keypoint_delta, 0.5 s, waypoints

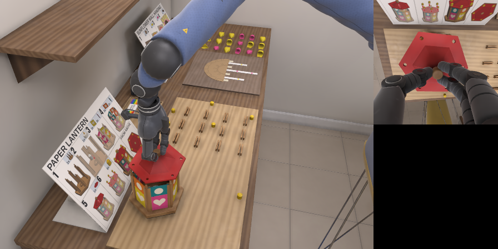R -84 700 708, 4 100 9, 30 -10 95, 7, tips 0 -16 176, 15 14 178, -15 13 178. Base. Camera 1742, 1 64 77, 100 -1 0

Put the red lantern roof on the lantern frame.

R491519508500499509495501496t500523489i500483492m500482492 B500501500
